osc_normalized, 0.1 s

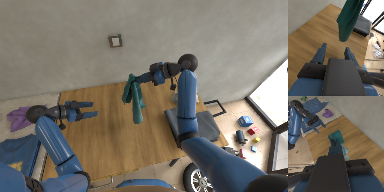R 546 17 1220, 16 83 -53, 98 -19 0, 4. L 473 270 1076, 46 -71 -54, -83 -55 2, 61. Base. Head 0 52. Camera 106 0 1652, 62 0 -79, 0 -100 0

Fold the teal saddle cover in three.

[-0.016, 0.002, -0.007, 0.000, -0.007, 0.068, 0.89, -0.004, -0.011, 0.001, -0.012, -0.020, -0.044, -0.31, 0.000, 0.000, 0.000, 0.000, 0.000]
